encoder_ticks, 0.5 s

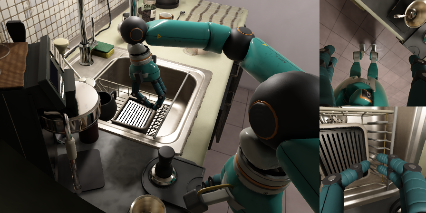R joints 63 98 -32 75 -75 109 33, 421 -545 32, -23 15 -96, -81 51 27, 10, tips 0 -13 143, 12 14 147, -12 14 147. L joints 143 34 -76 81 -62 99 -8, 434 -67 184, 0 0 -100, 0 -100 0, 126, tips 0 75 145, 12 -74 147, -12 -74 147. Torso joints 391. Camera 605 73 565, -25 -72 -64, -96 25 9
2767,3160,1688,2898,1197,3290,2421,10,0,-13,143,12,14,147,-12,14,147,3671,2432,1181,2972,1342,3169,1952,126,0,75,145,12,-74,147,-12,-74,147,391

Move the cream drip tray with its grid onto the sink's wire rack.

2672,3437,1671,3126,1337,3008,2460,15,0,-16,145,12,16,147,-12,16,147,3671,2430,1180,2969,1342,3169,1951,126,0,75,145,12,-74,147,-12,-74,147,391
